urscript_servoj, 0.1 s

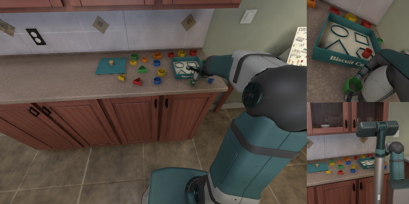R joints 2 12 109 21 20, 614 4 937, 6 20 -98, 95 -30 0, 17, tips 15 24 124, 15 68 126, 6 44 73. Torso joints 478. Base. Head 6 50. Camera 17 181 1426, 64 7 -76, 11 -99 0
servoj([0.0386, 0.2023, 1.9042, 0.3617, 0.3411])
rq_move(211)
set_thumb([0.015, 0.024, 0.124])
set_index([0.015, 0.068, 0.126])
set_middle([0.006, 0.044, 0.073])
set_torso([0.478])
set_base([0.000, 0.000, 0.0000])
set_head([0.1063, 0.8668])

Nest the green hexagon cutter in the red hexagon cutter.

servoj([0.0380, 0.2027, 1.9039, 0.3604, 0.3261])
rq_move(221)
set_thumb([0.015, 0.027, 0.124])
set_index([0.015, 0.065, 0.125])
set_middle([0.006, 0.044, 0.072])
